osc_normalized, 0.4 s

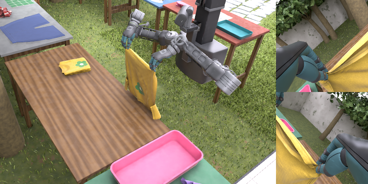R 452 -214 446, 24 14 -96, 83 48 28, 0, tips 15 37 125, 21 51 126, 4 52 127, -12 47 121. L 438 63 445, 27 -6 -96, -93 23 -27, 0, tips 16 -40 125, 21 -51 126, 9 -53 126, -12 -47 122. Base. Camera 1275 1097 1335, -45 -63 -63, -84 54 6

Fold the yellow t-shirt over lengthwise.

[0.000, 0.000, 0.000, 0.000, 0.000, 0.000, 1.00, 0.000, 0.000, 0.000, 0.000, 0.000, 0.000, 0.000, 0.000, 0.000, 0.000, 0.000, 0.000, 0.000, 0.000, 0.000, 0.000, 0.000, 0.000, 1.00, 0.000, 0.000, 0.000, 0.000, 0.000, 0.000, 0.000, 0.000, 0.000, 0.000, 0.000, 0.000, 0.319, 0.019, 0.000]
